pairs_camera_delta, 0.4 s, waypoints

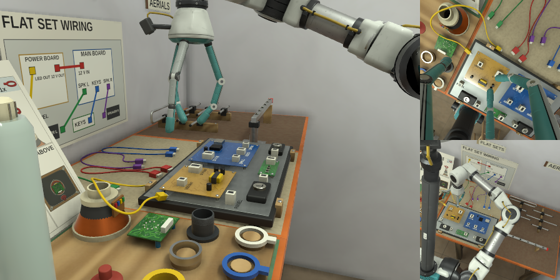R -39 -42 658, -3 97 23, 30 -21 93, 78, tips 0 -97 199, 17 9 200, -17 10 199. Base. Camera 1042, 1 -96 -29

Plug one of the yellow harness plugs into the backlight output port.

position x=-29 y=+70 z=-62 rotation rx=-5.0 ry=+9.8 rz=+23.8 grip=-1 thumb thumb_x=+0 thumb_y=+0 thumb_z=+0 index index_x=+0 index_y=+0 index_z=+0 middle middle_x=+0 middle_y=+0 middle_z=+1 | base forward=+0 left=+0 turn_left=+0.0
